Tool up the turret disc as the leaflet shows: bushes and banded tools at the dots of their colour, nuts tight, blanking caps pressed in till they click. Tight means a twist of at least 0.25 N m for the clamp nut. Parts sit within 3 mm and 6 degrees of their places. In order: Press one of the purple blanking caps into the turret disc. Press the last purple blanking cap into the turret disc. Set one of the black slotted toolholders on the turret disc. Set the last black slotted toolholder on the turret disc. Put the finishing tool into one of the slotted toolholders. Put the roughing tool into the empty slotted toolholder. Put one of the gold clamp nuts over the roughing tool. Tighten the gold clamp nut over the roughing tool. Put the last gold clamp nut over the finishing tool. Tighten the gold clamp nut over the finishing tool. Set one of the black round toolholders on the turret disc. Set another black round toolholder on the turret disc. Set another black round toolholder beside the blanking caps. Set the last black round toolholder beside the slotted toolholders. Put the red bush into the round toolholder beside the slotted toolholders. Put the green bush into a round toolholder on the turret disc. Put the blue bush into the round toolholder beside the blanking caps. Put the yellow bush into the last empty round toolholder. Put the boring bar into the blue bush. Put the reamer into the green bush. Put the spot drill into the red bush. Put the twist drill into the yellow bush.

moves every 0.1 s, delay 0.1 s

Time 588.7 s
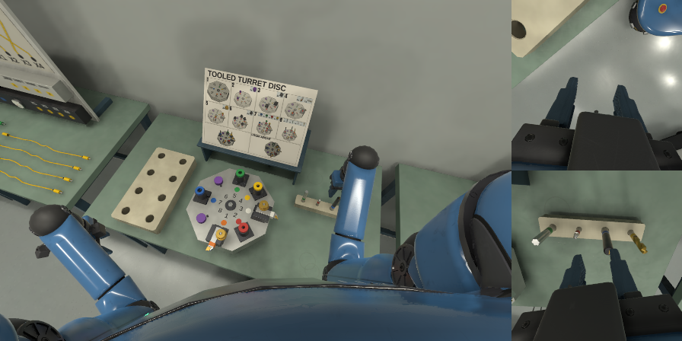C558 R574691340499600501600501494036e552654265 L378691296500600500544500410052e434654243 E489558

hold
hold
hold
R500511500
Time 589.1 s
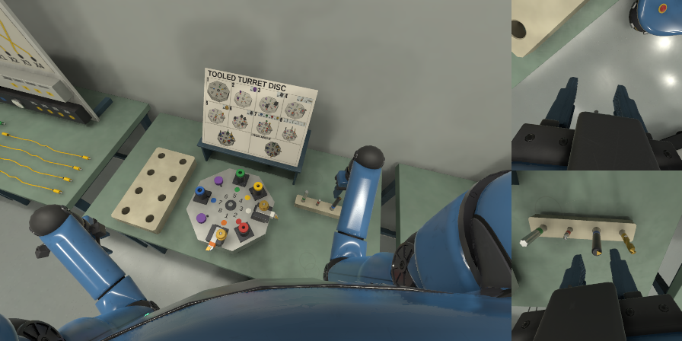C558 R578691340500600500600500494036e553654266 L378691296500600500544500410052e434654243 E489558

R500523500
R500528500
R500530500
R500531500
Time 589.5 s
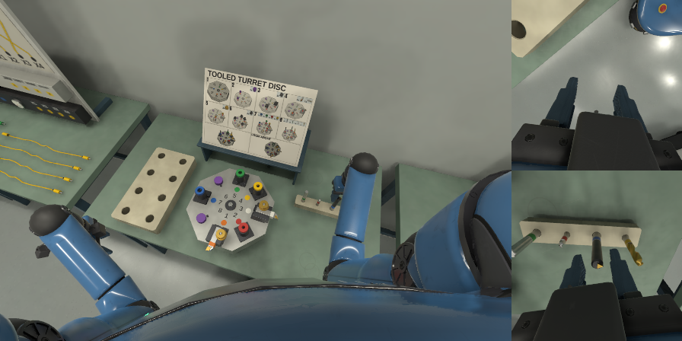C558 R577701340500600500600500494036e552654265 L378691296500600500544500410052e434654243 E489558

R500530500
R500524499
R500516499
R500508500
